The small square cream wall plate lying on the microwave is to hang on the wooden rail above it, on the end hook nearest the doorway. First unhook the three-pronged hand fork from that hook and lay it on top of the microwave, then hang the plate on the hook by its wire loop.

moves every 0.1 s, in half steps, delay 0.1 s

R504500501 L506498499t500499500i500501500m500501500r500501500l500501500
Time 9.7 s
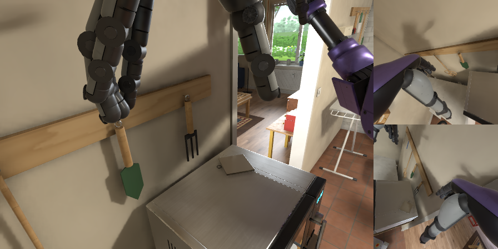C525 R572501440500600500400500502168t526481716i537682718m507683719r478684713l451681680e652477542 L499521315500600499600500499168t526519716i537318718m507317719r478316713l451319680e600507229

L505498503502500502500t500491501i500509501m500509500r500509500l500506504
R504498499 L503502510505498503500t500487501i500514501m500512500r500512500l500508504
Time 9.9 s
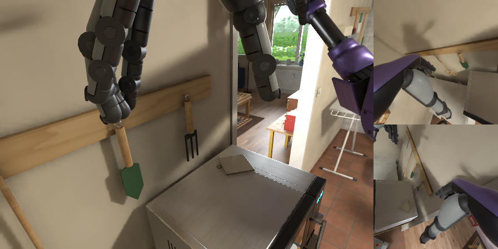C525 R572501440500600500400500502168t526481716i537682718m507683719r478684713l451681680e652477542 L499521315500600500600500499168t527517716i537319719m507318719r478317713l451321681e600507229

L505512520509494505500t500485501i500513500m500512500r500512500
L506518531515492508500t500487500i500511500m500512500r500512500
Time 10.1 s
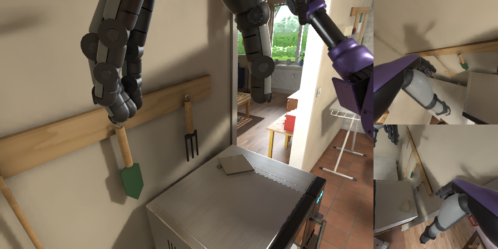C525 R572501440500600500400500502168t526481716i537682718m507683719r478684713l451681680e652477543 L499521316498600502600502500152t527507717i537330720m507327719r478326713l451326683e600508228

L506522542519490509500t500487500i500512500m500512500r500512500l500501501
L506526548524490511500t499487500i500513500m500512500r500512500l500501501
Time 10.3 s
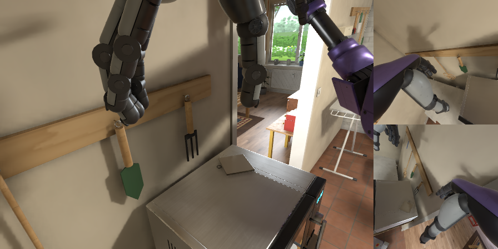C525 R572501440500600500400500502168t526481716i537682718m507683719r478684713l451681680e652477542 L499524321494600508600506504136t527498718i537337719m507335719r478334713l451328684e600510226

L507530550526488511500t500487500i500512500m500512500r500512500l500504502
L509530551526488511500t500488500i500512500m500512500r500512500l501509504e483540492
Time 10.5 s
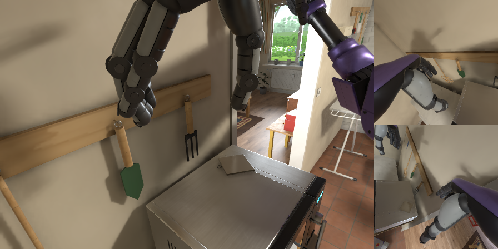C525 R572501440500600500400500502168t526481716i537682718m507683719r478684713l451681680e652477542 L499527326489598516599510509120t526490718i537346719m507343719r478342713l451328685e599513224

L507530552526490511500t500490500i500512500m500512500r500512500l501509504e485538494
L509530553528490510500t500491500i500512500m500512500r500512500l500508503
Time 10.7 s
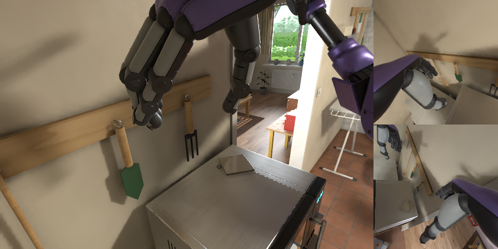C525 R572501440500600500400500502168t526481716i537682718m507683719r478684713l451681680e652477543 L499530333483595525598514516104t526482718i537354719m507351719r478350713l452334687e599517221

L509532551528490510500t500491500i500512500m500512500r500512500l500510503
L509532551528490510500t500491500i500510500m500512500r500512500l500510502
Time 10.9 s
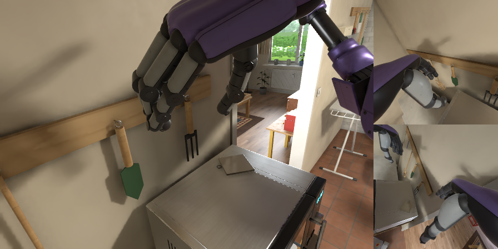C525 R572501440500600500400500502168t526481716i537682718m507683719r478684713l451681680e652477542 L499534339477591533596517522091t526477718i537362719m507359719r478358713l452340690e599520219

L509532551525490509500t500492500i500505500m500505500r500505500l500515501
L509534551525490509500t500499500i500503500m500505500r500505500l500512500
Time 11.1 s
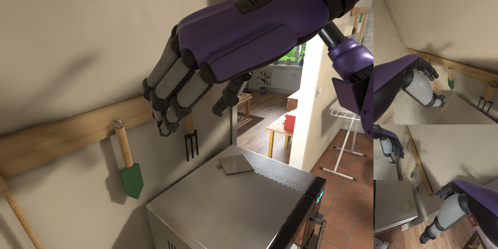C525 R572501440500600500400500502168t526481716i537682718m507683719r478684713l451681680e652477542 L499537345471586541594519528078t526471718i536369719m507366719r478366713l452348691e598524218

L509534551526492511500t500499500l500511500e475546507
L511536551528492510500t500498500l500509500e475548509
